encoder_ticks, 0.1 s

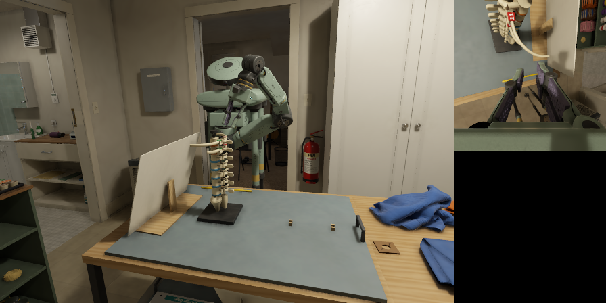R joints -81 113 49 89 46 107 -27, 609 128 1213, 19 -37 -91, -14 -93 35, 24. Torso joints 621. Base. Camera 1627 413 1355, -93 -28 -24, -27 96 -4
1127,3337,2605,3056,2576,3265,1735,24,621,0,0,2048

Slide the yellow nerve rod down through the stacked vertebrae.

1073,3323,2629,3131,2571,3241,1571,24,620,0,0,2048
